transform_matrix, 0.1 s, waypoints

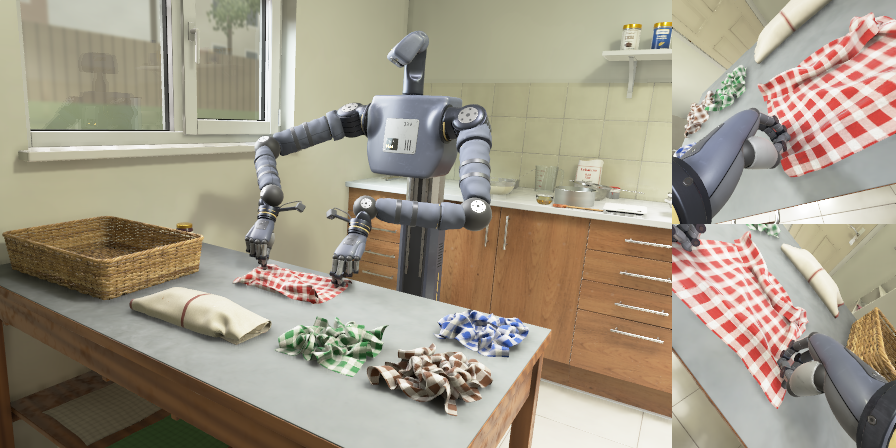R 549 -212 13, -1 0 -100, 93 38 -1, 0, tips 19 59 112, 23 66 123, 5 35 116, -10 40 62, -21 39 56. L 530 65 14, -1 0 -100, -99 -14 1, 0, tips 18 -64 112, 23 -69 124, 6 -61 120, -10 -40 62, -21 -39 57. Base. Camera 1664 813 463, -81 -55 -21, -57 82 4
right matrix: -0.378 0.926 -0.013 0.549 0.926 0.378 -0.004 -0.212 0.001 -0.013 -1.000 0.013; gripper: 0.000; thumb: 0.019 0.059 0.112; index: 0.023 0.066 0.123; middle: 0.005 0.035 0.116; ring: -0.010 0.040 0.062; little: -0.021 0.039 0.056
left matrix: 0.143 -0.990 -0.009 0.530 -0.990 -0.143 0.001 0.065 -0.002 0.009 -1.000 0.014; gripper: 0.000; thumb: 0.018 -0.064 0.112; index: 0.023 -0.069 0.124; middle: 0.006 -0.061 0.120; ring: -0.010 -0.040 0.062; little: -0.021 -0.039 0.057
base: 0.000 0.000 0.000

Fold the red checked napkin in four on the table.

right matrix: -0.375 0.927 -0.016 0.548 0.927 0.375 -0.009 -0.213 -0.002 -0.018 -1.000 0.012; thumb: 0.015 0.040 0.124; index: 0.024 0.066 0.125; middle: 0.007 0.047 0.125; ring: -0.009 0.040 0.066; little: -0.021 0.040 0.059
left matrix: 0.131 -0.991 -0.017 0.528 -0.991 -0.131 0.004 0.066 -0.006 0.017 -1.000 0.010; thumb: 0.015 -0.042 0.125; index: 0.024 -0.073 0.125; middle: 0.006 -0.063 0.125; ring: -0.010 -0.040 0.066; little: -0.021 -0.039 0.060
